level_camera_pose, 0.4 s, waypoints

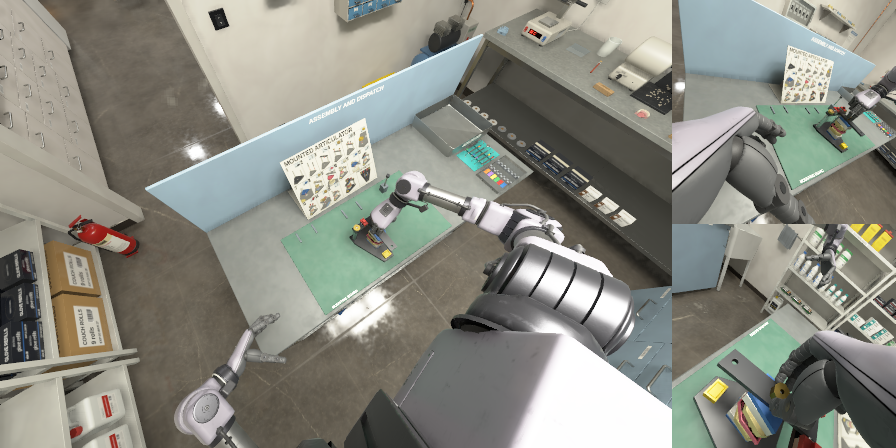R 174 800 331, -2 100 -2, -76 -3 -65, 17, tips 15 30 124, 22 63 125, 5 62 125, -12 41 57, -27 39 52. L -165 718 -37, 82 55 16, 32 -21 -92, 96, tips 15 12 123, 26 -105 124, 5 -106 125, -16 -106 122, -40 -102 103. Base. Head -48 66. Camera 962, 0 91 41, 100 0 0
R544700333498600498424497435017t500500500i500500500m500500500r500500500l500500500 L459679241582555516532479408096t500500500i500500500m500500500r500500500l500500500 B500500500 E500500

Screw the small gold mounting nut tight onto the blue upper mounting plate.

R543699332497600500400497507002t502516495i499493498m500492497r500501499l500500499 L459680241582555516532479408096
